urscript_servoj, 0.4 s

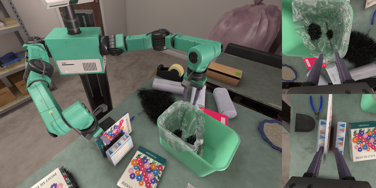R joints 93 -17 -126 23 -39 79 -101, 493 135 128, -13 21 -97, 73 68 5, 34. L joints -40 103 48 59 -90 99 -65, 412 532 250, 1 9 -100, -68 -73 -7, 36. Torso joints 714. Camera 832 251 708, -73 10 -68, 12 99 1
servoj([1.6284, -0.2882, -2.2032, 0.3949, -0.6871, 1.3798, -1.7641]) # right
rq_move(147) # right
servoj([-0.6945, 1.8008, 0.8460, 1.0360, -1.5680, 1.7308, -1.1306]) # left
rq_move(142) # left
set_torso([0.714])

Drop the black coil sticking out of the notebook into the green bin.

servoj([1.7481, -0.2641, -2.1578, 0.3615, -0.6680, 1.5221, -1.7765]) # right
servoj([-0.6313, 1.8944, 0.8489, 0.9360, -1.5508, 1.8297, -1.1720]) # left
